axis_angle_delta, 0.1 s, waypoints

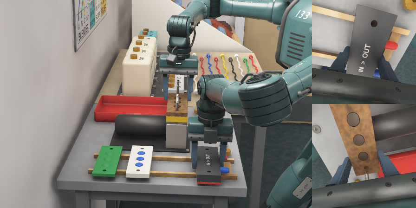R 427 -84 121, 0 1 -100, 100 -1 0, 58. L 345 165 26, 1 0 -100, -100 1 -1, 57. Base. Camera 432 1359 626, 4 -94 -35, -100 -5 1

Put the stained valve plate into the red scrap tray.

right position: 0.0 0.0 0.0; rotation: -0.11 0.65 0.75 0.6; gripper: 4.7
left position: 0.0 0.0 -0.2; rotation: 0.00 0.18 -0.98 0.3; gripper: 4.8
base: 0.0 0.0 0.0
